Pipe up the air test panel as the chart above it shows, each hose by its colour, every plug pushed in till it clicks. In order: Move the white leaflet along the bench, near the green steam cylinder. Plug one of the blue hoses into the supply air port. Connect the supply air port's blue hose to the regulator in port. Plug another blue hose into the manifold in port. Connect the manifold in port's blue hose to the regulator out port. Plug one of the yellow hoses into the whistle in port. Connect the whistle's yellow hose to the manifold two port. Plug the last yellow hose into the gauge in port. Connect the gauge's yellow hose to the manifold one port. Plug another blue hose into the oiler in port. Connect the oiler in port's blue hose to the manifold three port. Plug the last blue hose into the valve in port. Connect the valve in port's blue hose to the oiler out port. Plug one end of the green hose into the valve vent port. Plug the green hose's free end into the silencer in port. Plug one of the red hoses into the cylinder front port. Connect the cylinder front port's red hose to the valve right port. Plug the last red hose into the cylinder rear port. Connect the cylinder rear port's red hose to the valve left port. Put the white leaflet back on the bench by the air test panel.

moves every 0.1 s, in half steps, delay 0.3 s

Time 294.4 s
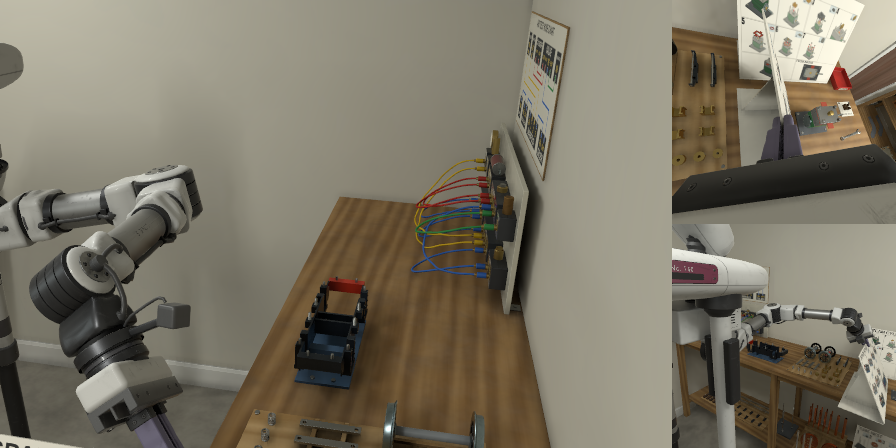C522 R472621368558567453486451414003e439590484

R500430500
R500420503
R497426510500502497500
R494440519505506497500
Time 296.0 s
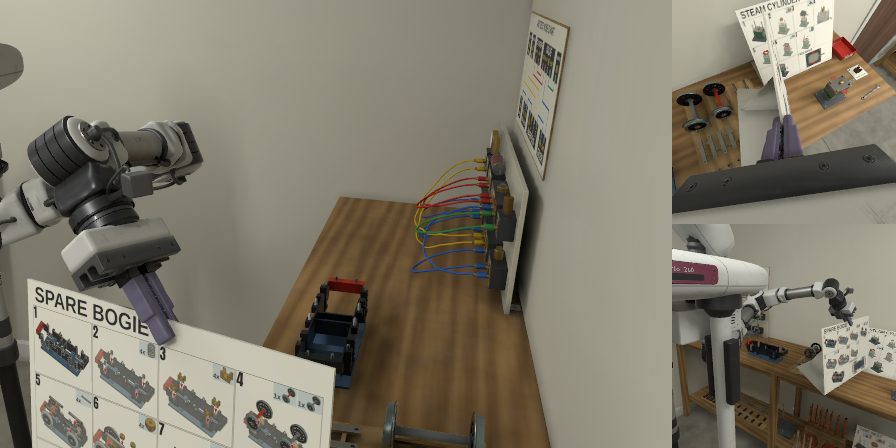C522 R463595396554571456450486415003e434578510

R483496590500530500500e485556596
R487498592500530500500e474554599
R490500593500530500500e466550595
R492500593499530498500e465560586
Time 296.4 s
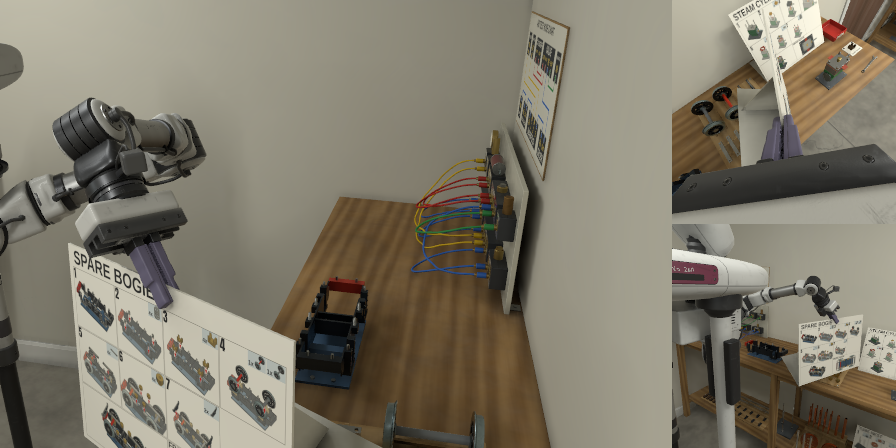C522 R458594414548571449433492427003e431585530

R496502596500528500500e467568572
R502506596500528500500
R505506594498528501500
R508508595498526501500
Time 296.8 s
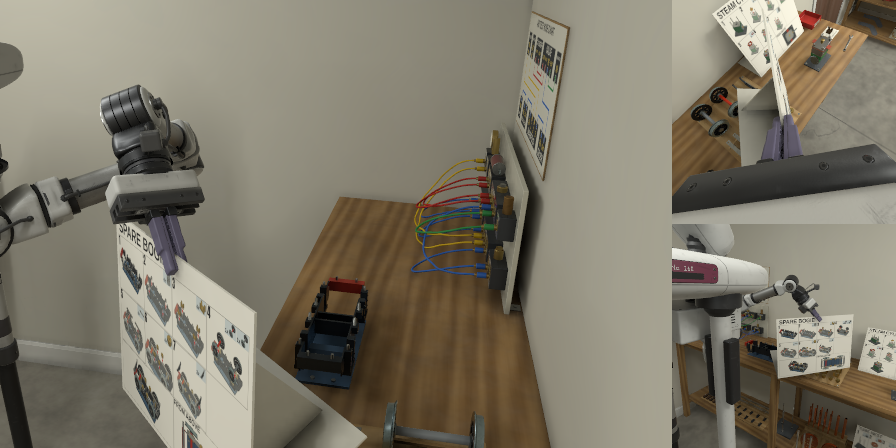C522 R456594434535571439417493444003e424598549

R508508595500526500500
R508510595500526500500
R506508596498524501500
R502506594498524504500
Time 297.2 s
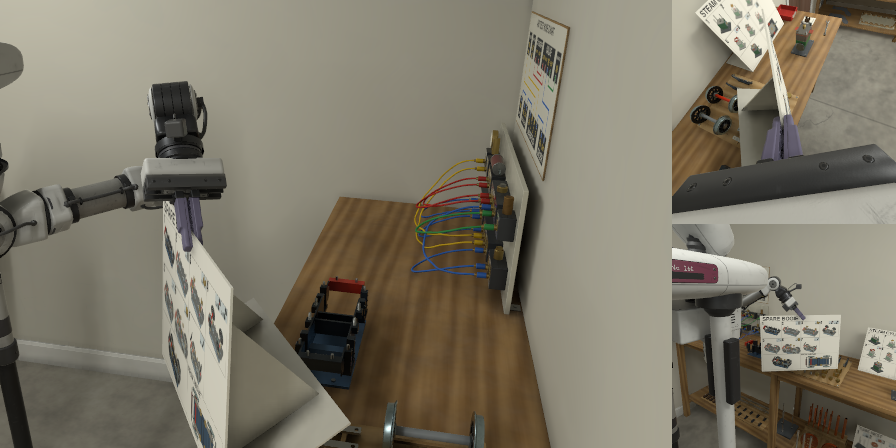C522 R457596454521571433408492462003e417611559

R493502591500524510500
R485500586500522517500
R478494579501520522500
R471490574500518524500e475472523
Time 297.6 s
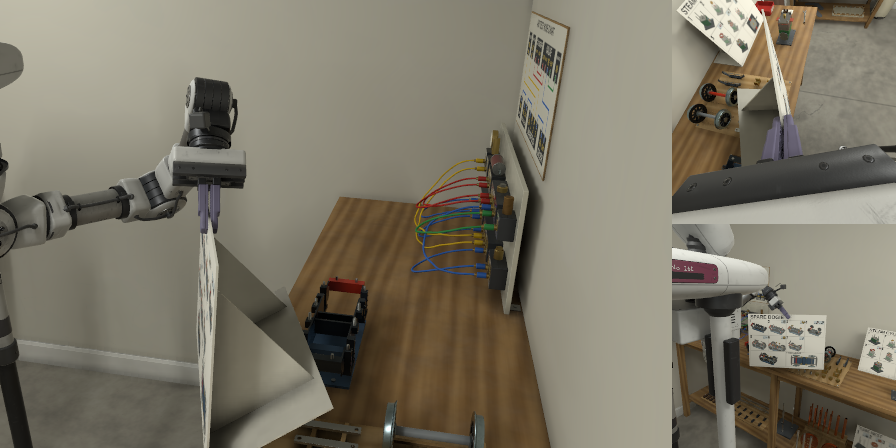C522 R457597475507571430402491481003e411619564

R464488567501518526500e465450530
R460486565504518527500e460440530
R457482560506516525500e460434526
R458482554506514525500e462436522
